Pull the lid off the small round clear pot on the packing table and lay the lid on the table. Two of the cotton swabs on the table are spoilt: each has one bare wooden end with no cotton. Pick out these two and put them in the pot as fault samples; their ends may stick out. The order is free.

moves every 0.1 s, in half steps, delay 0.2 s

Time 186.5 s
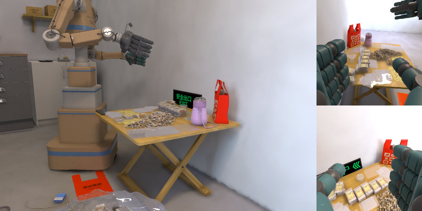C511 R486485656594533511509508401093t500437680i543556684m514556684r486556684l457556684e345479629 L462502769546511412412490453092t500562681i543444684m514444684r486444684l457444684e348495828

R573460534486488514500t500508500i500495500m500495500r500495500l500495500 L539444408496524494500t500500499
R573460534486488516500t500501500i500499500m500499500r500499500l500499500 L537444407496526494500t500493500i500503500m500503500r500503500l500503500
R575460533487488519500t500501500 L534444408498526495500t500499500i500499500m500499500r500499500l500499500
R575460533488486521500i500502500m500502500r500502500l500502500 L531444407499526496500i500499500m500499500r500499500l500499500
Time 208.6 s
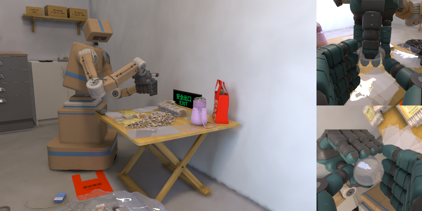C511 R478556700514566574494575434051t500458679i543536683m514536684r486536684l457536683e404547614 L480560708492510401400500508049t500543680i543468684m514468684r486468684l457468684e409582790

Rt500505500i500498500m500498500r500498500l500498500
Rt500499500i500501500m500501500r500501500l500501500
Rt500499500i500501500m500501500r500501500l500501500
Rt500498500i500502500m500502500r500502500l500502500
Rt500498500i500502500m500502500r500502500l500502500
R499498504t500494500i500507500m500507500r500507500l500507500
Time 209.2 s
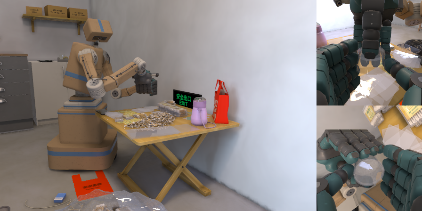C511 R478556700514566574494575434055t500456680i543538684m514538684r486538684l457538684e404547614 L480560708492510401400500508049t500543680i543468684m514468684r486468684l457468684e409582790

Rt500494500i500507500m500507500r500507500l500507500
Rt500496501
Rt500499501
hold
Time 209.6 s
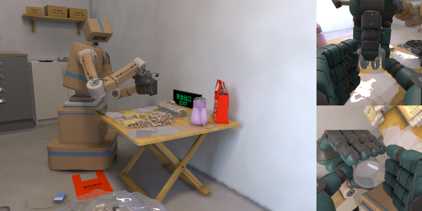C511 R479556701514566574494575434067t500451680i543545684m514545684r486545684l457545684e404548615 L479559708492509401400500508049t500543680i543468684m514468684r486468684l457468684e408582789

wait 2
R498494499503500499500
R497494497507502498500
R496494492511504498500
R497494490516502497500
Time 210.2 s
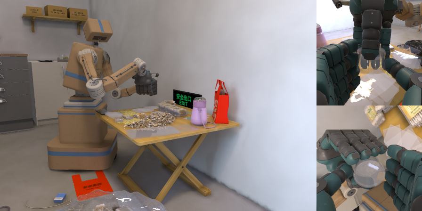C511 R479556701514564575494576436067t500452681i543545684m514545684r486545684l457545684e404547614 L479559708492509401400500508049t500543680i543468684m514468684r486468684l457468684e408582789

R498494493514502496500
R498494495510502497500
hold
hold
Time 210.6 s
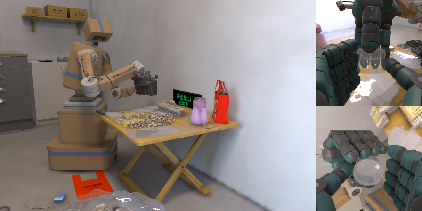C511 R478556699517556581495582444067t500452681i543545684m514545684r486545684l457545684e398544610 L479559708492509401400500508049t500543680i543468684m514468684r486468684l457468684e408582789

hold
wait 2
R497496503
hold
hold
